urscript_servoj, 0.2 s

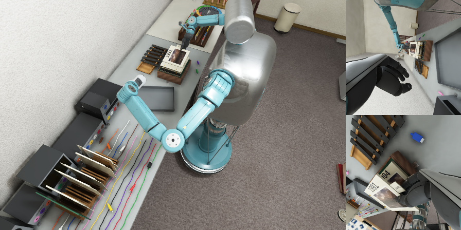R joints 57 61 -69 74 130 -75 78, 452 -274 143, -12 99 -3, 0 -3 -100, 1, tips 15 39 124, 24 54 125, 7 55 125. L joints 30 71 -13 107 123 -62 -99, 469 288 301, 61 -33 -72, 26 94 -21, 15, tips 15 -32 124, 23 -62 126, 6 -62 126. Torso joints 327. Base. Camera -7 870 1110, 21 -51 -83, -89 -46 5
servoj([0.9992, 1.0667, -1.2088, 1.2905, 2.2652, -1.3083, 1.3686]) # right
rq_move(253) # right
set_thumb([0.015, 0.039, 0.124]) # right
set_index([0.024, 0.054, 0.125]) # right
set_middle([0.007, 0.055, 0.125]) # right
servoj([0.5233, 1.2328, -0.2306, 1.8760, 2.1466, -1.0856, -1.7350]) # left
rq_move(214) # left
set_thumb([0.015, -0.032, 0.124]) # left
set_index([0.023, -0.062, 0.126]) # left
set_middle([0.006, -0.062, 0.126]) # left
set_torso([0.327])
set_base([0.000, 0.000, 0.0000])

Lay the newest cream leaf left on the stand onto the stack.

servoj([0.9855, 1.0858, -1.2038, 1.3231, 2.2679, -1.2691, 1.3890]) # right
rq_move(255) # right
set_thumb([0.017, 0.055, 0.118]) # right
set_index([0.022, 0.045, 0.122]) # right
set_middle([0.006, 0.049, 0.123]) # right
set_thumb([0.015, -0.031, 0.124]) # left
set_base([0.000, 0.000, -0.0001])
